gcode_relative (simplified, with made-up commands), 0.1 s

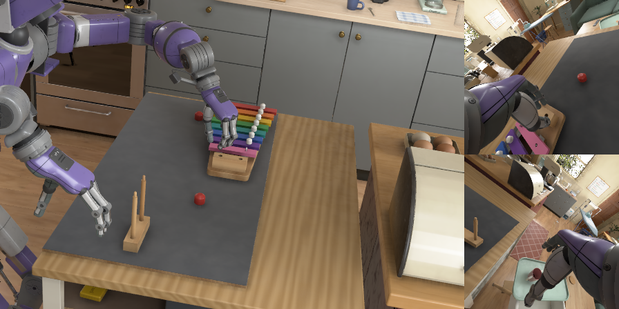R 388 -433 1097, 0 0 -100, 100 0 0, 96, tips 15 -12 123, 21 106 124, 4 106 125, -13 107 122. L 559 160 983, 1 0 -100, -86 52 0, 25, tips 15 -27 124, 24 -67 125, 6 -67 126, -10 -40 66. Base. Camera 723 -1346 1767, -7 88 -48, 98 14 12

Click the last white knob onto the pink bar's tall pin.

T2 G91 G1 X-14.4 Y-17.6 Z-1.0 A0.2 B0.1 C2.7 S26.6
